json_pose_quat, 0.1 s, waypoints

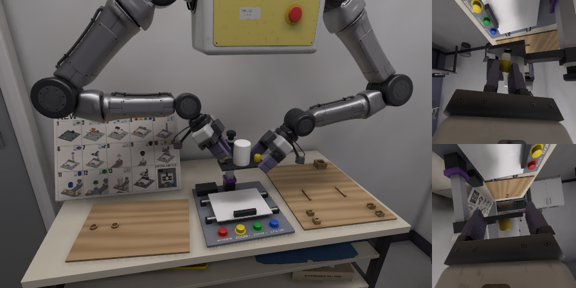R -23 -39 193, 3 71 -71, -100 2 -1, 76. L -26 84 240, -19 -56 -81, 87 -47 12, 20. Base. Camera -713 288 584, 88 -24 -41, -25 -97 1
{"right": {"position": [-0.023, -0.039, 0.193], "rotation": [0.278, -0.647, 0.659, 0.264], "gripper": 0.076}, "left": {"position": [-0.026, 0.084, 0.240], "rotation": [0.208, 0.826, 0.469, -0.233], "gripper": 0.020}, "base": [0.000, 0.000, 0.000]}

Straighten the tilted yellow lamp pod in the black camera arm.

{"right": {"position": [-0.023, -0.039, 0.194], "rotation": [0.277, -0.647, 0.660, 0.262]}, "left": {"position": [-0.020, 0.078, 0.240], "rotation": [0.238, 0.742, 0.551, -0.298], "gripper": 0.016}}
